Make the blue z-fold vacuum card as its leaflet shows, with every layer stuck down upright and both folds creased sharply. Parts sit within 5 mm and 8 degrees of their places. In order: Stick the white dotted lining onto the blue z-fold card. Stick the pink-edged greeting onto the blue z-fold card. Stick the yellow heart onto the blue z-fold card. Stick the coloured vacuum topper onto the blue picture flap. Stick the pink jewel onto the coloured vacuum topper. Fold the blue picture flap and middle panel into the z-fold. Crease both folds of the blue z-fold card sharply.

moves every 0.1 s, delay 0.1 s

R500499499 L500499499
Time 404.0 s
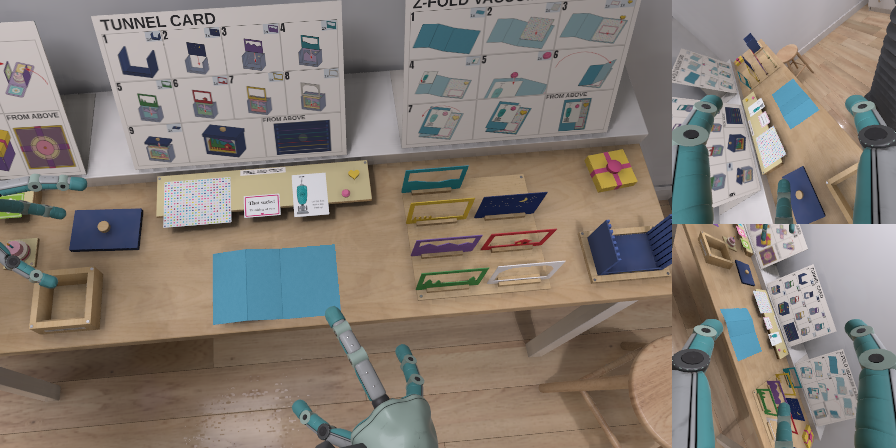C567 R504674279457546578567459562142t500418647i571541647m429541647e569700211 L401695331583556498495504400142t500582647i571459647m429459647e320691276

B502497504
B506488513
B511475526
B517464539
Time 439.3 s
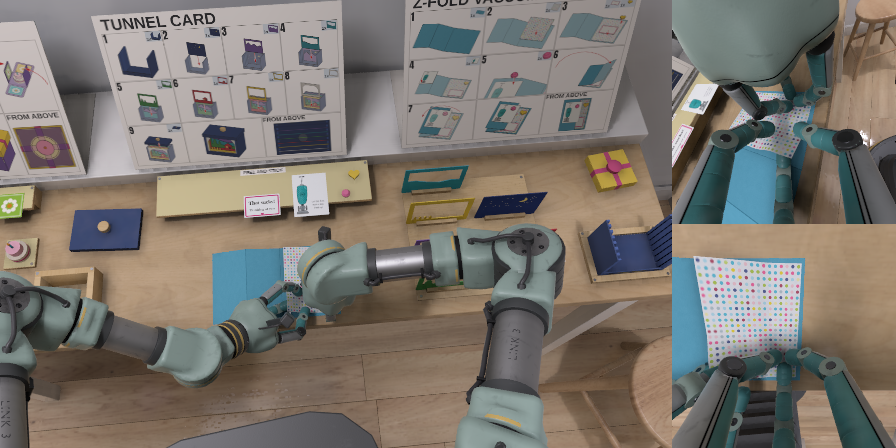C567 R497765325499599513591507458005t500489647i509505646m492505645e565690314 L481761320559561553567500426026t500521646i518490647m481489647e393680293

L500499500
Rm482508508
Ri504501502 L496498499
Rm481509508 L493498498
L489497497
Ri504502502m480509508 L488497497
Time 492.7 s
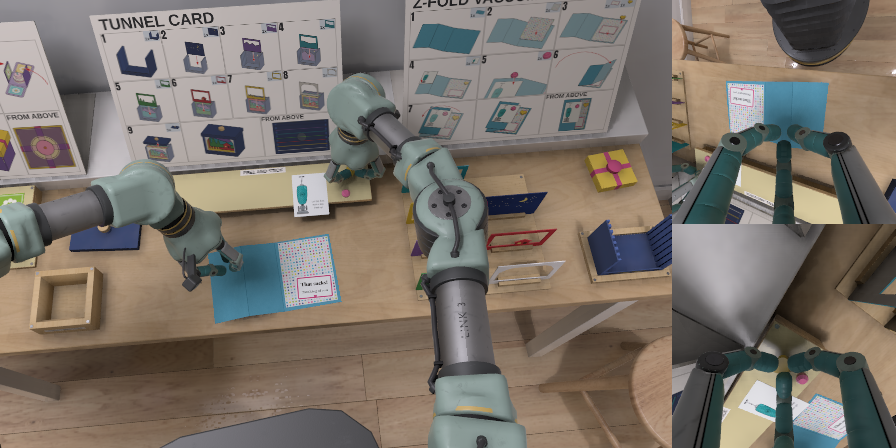C567 R508755385500600501513501401012t500485632i512506632m489507632e539676323 L453739331532594488427517434010t500513647i511494647m489493647e389652293

R500490498
hold
hold
hold
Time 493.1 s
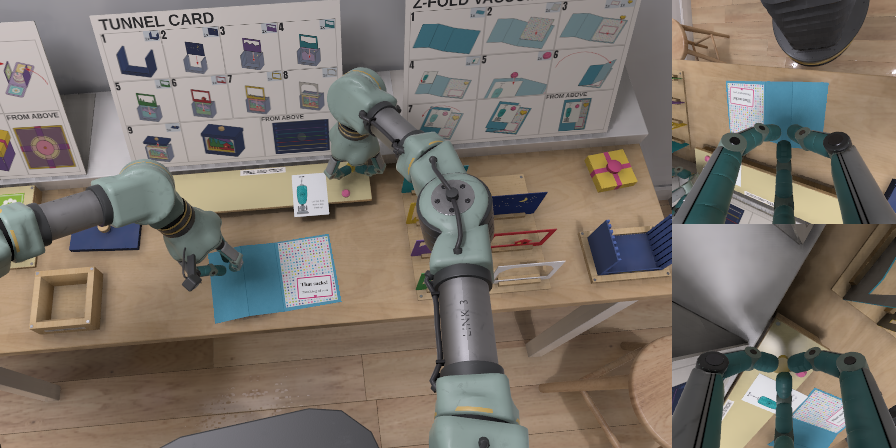C567 R508753385500600500513501401012t500485632i512506632m489507632e539674324 L453739331532594488427517434010t500513647i511494647m489493647e389652293

R496495489
R492492479
R487491466500499500500
R484491456
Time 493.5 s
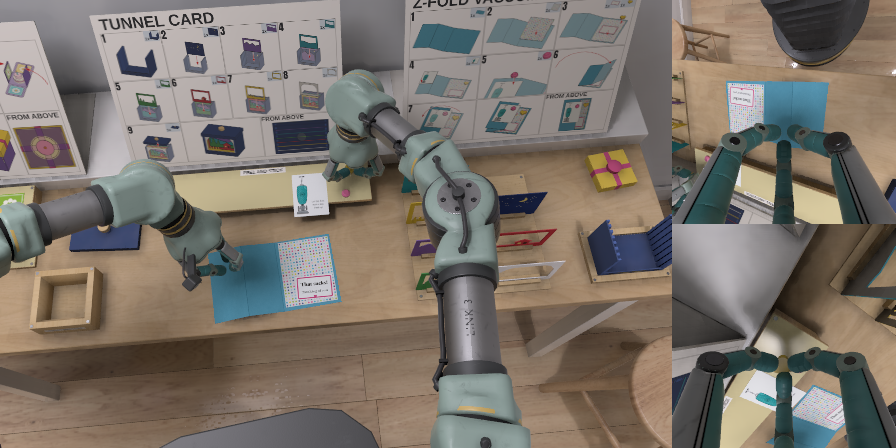C567 R507752383500600500513500401012t500485632i512506632m489507632e542672324 L453739332532594488427517434010t500513647i511494647m489493647e389652293

R480494447500498500500
R478496444500498500500
R478499443499498500500i495498497m503497498e510491499
R479502445499498500500e504492500
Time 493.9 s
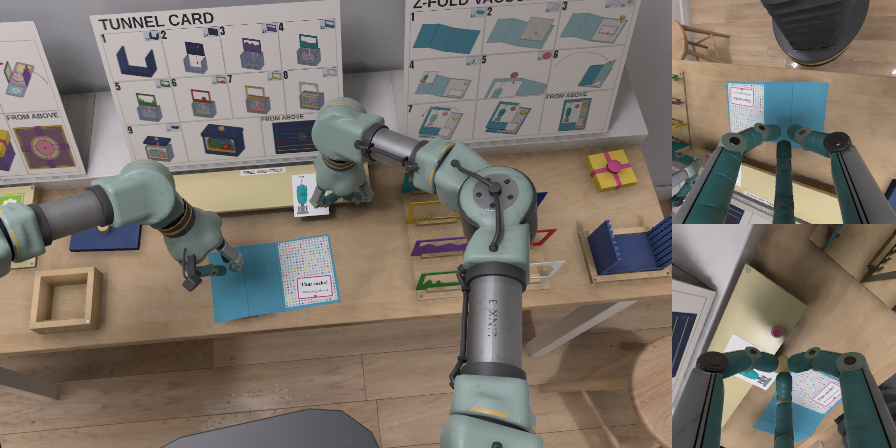C567 R500750365500600501515501401012t500485632i512506632m489507632e553667323 L453739331532594488427517434010t500513647i511494647m489493647e389652293

R482510455
R487519466
R492526480499499500500
R496528490
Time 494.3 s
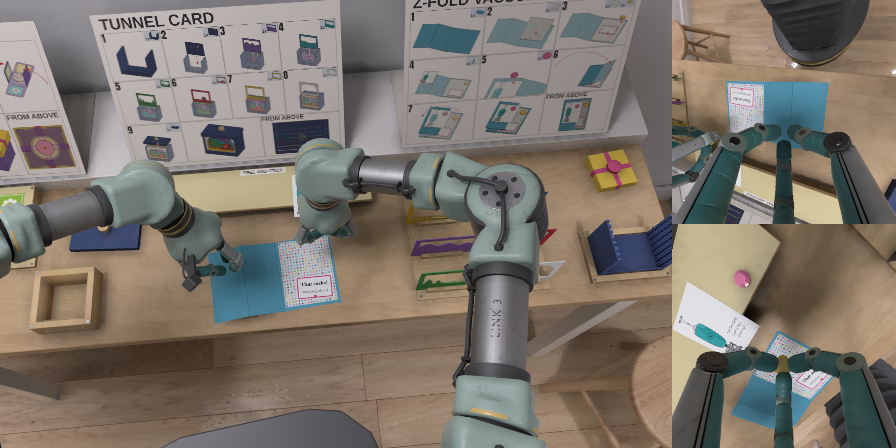C567 R494754351500600501516501401012t500485632i511507632m489506632e553668323 L453739331532594488427517434010t500513647i511494647m489493647e389652293

R499527496
R500522498
R500514498
hold
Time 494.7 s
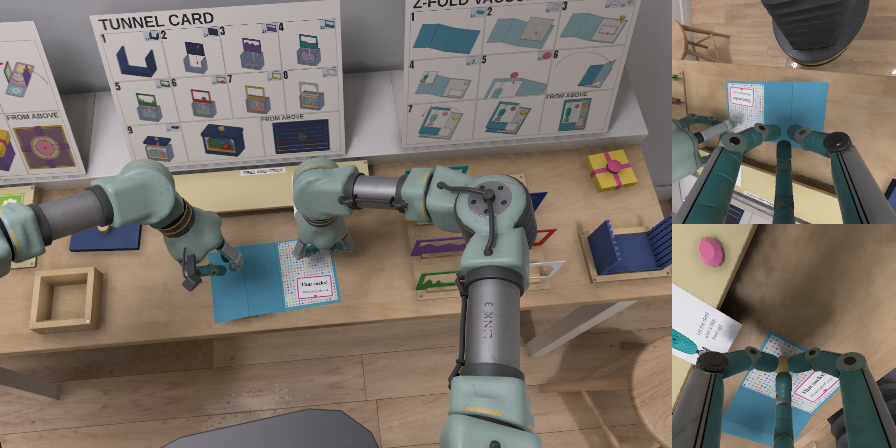C567 R494763349500600500517500401012t500485632i511507632m489506632e551674322 L453739332532594488427517434010t500513647i511494647m489493647e389652293

hold
R500499499
hold
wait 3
R500499500
